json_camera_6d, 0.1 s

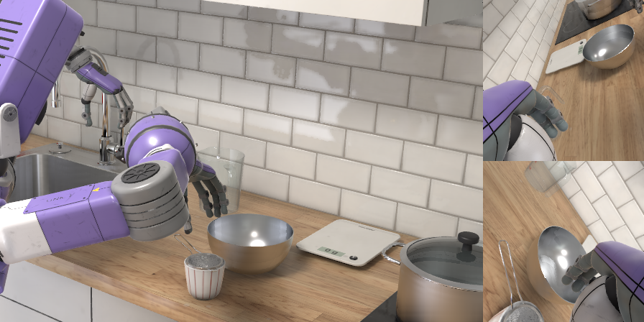R -80 111 1552, 22 96 16, 43 -24 87, 84, tips 15 -3 124, 21 96 125, 4 96 126, -12 97 122. L -318 -91 1877, -3 95 32, -99 -6 8, 61, tips 15 -9 124, 21 -84 126, 4 -85 125, -12 -85 122. Camera 730, 4 -95 -30
{"right": {"position": [-0.080, 0.111, 1.552], "rotation": [-0.879, 0.120, 0.462, 0.426, -0.241, 0.872], "gripper": 0.084, "thumb": [0.015, -0.003, 0.124], "index": [0.021, 0.096, 0.125], "middle": [0.004, 0.096, 0.126], "ring": [-0.012, 0.097, 0.122]}, "left": {"position": [-0.318, -0.091, 1.877], "rotation": [-0.099, 0.315, -0.944, -0.995, -0.061, 0.084], "gripper": 0.061, "thumb": [0.015, -0.009, 0.124], "index": [0.021, -0.084, 0.126], "middle": [0.004, -0.085, 0.125], "ring": [-0.012, -0.085, 0.122]}}

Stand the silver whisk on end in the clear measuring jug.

{"right": {"position": [-0.078, 0.083, 1.543], "rotation": [-0.879, 0.120, 0.462, 0.426, -0.239, 0.872], "gripper": 0.084, "thumb": [0.015, -0.003, 0.124], "index": [0.021, 0.096, 0.125], "middle": [0.004, 0.096, 0.125], "ring": [-0.012, 0.097, 0.122]}, "left": {"position": [-0.324, -0.047, 1.884], "rotation": [-0.237, 0.314, -0.919, -0.971, -0.105, 0.214], "gripper": 0.051, "thumb": [0.015, -0.014, 0.124], "index": [0.021, -0.082, 0.126], "middle": [0.004, -0.084, 0.125], "ring": [-0.012, -0.080, 0.122]}}
